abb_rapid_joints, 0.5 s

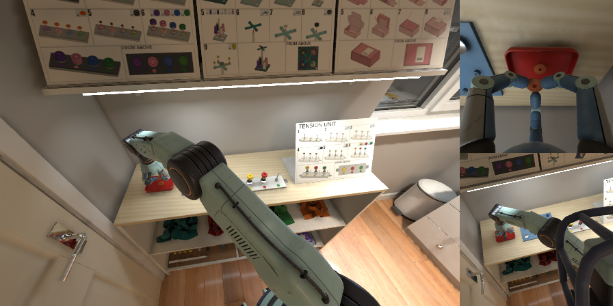R joints -25 55 50 -10 61 -15, 643 269 59, 17 -4 -98, 71 70 9, 22, tips 0 -22 132, 16 8 132, -16 8 132. Torso joints 288. Base. Head -25 42. Camera 48 175 666, 67 -31 -67, -42 -91 0
MoveAbsJ [-24.6,55.0,50.4,-10.5,60.5,-15.1], vmax, fine, tool0;
g_MoveTo 22.0;
Set_thumb [0.0,-21.7,132.4];
Set_index [15.7,7.8,132.1];
Set_middle [-16.0,7.9,132.1];
Set_torso [287.6];
Set_base [0.0,0.0,0.0];
Set_head [-24.9,41.9];

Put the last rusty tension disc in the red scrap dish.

MoveAbsJ [-24.6,56.0,51.3,-11.1,58.4,-14.5], vmax, fine, tool0;
g_MoveTo 6.8;
Set_thumb [0.0,-19.6,131.2];
Set_index [13.8,6.7,131.1];
Set_middle [-13.8,6.0,131.0];
Set_base [0.0,-0.1,0.0];
